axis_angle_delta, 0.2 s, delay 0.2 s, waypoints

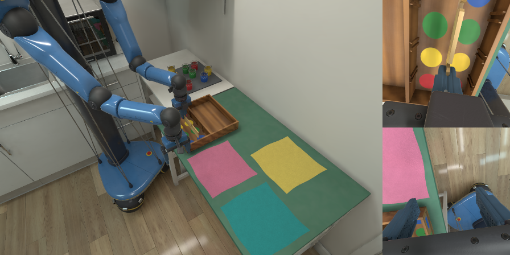R 636 -151 162, 0 0 -100, -50 -87 0, 94. L 489 133 99, 0 0 -100, -52 -85 0, 4. Base. Camera 1019 -601 920, -39 58 -71, 87 49 -7

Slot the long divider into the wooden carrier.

right position: 0.0 0.0 0.0; rotation: 0.04 -0.03 -1.00 0.6
left position: -0.1 0.0 -1.6; gripper: 0.0
base: 0.0 0.0 0.0
